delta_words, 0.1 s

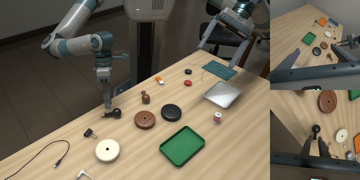R -116 588 562, 3 94 -35, 4 -35 -94, 26. L 302 387 616, -51 62 -60, -86 -44 27, 128. Camera 647, 0 67 74, 100 0 0

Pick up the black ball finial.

R right 1 down 25 near 10 tipaway 0 L right 0 tipaway 0
